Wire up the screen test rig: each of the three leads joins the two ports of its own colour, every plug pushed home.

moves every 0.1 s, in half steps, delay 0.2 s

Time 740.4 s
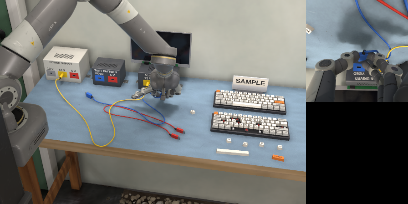C536 R512734590505590544401499515014t500495671i530626655m500532681r470527681e443600540

Rt500511498r500521501
Rt500509499r500521499
Rt500507499r500521498
Rt500505498r500521497
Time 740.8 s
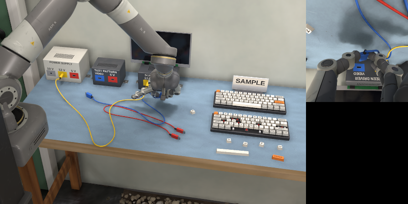C536 R512734590505590544401499515015t500497673i530626655m500534682r470552684e443600540

Rt500504496r500521496
Rt500500497m500491497r500512496
Rt500502493m500485498r500515496
Rt500504491r500520492
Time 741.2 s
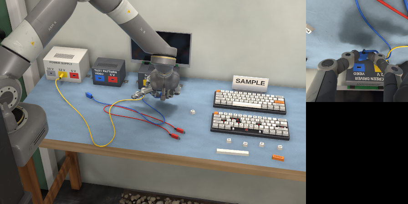C536 R512734590505590544401499515015t500494674i530626655m500532681r470578680e443600540

Rt500506491m500486498r500520492
Rt500509493m500486497r500519491
Rt500511496m500486497r500517491
Rm500485497r500514492
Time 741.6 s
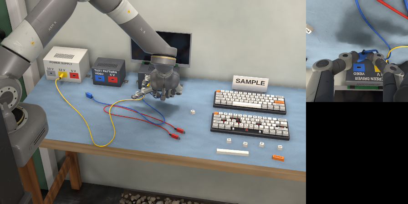C536 R512734590505590544401499515015t500492669i530626655m500530682r470598673e443600540

Rt500509497r500511494
Rm500483496r500508495
Rr500507495
hold
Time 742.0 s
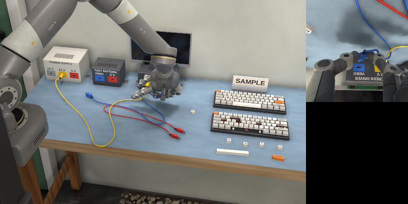C536 R512734590505590544401499515014t500494669i530626655m500532683r470617663e443600540

hold
R501502502489496505500
R504506502476492508500
R503508505470490509500
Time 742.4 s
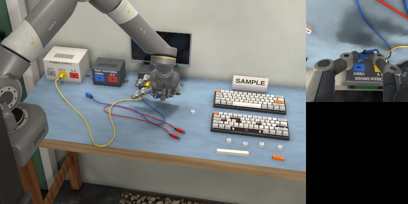C536 R512734590505590543401498515014t500494669i530626655m500532683r470620660e443600540

R502508503469490510500
R504508502469492510500
R504510502469492507500
R504516502471494506500
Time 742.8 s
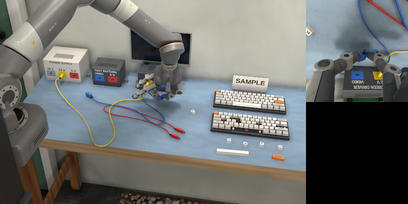C536 R513735590495598522401493508014t500494669i530626655m500532683r470621659e441608548

R504520502475496506500
R503524501486496504500
R500522500
R497512499
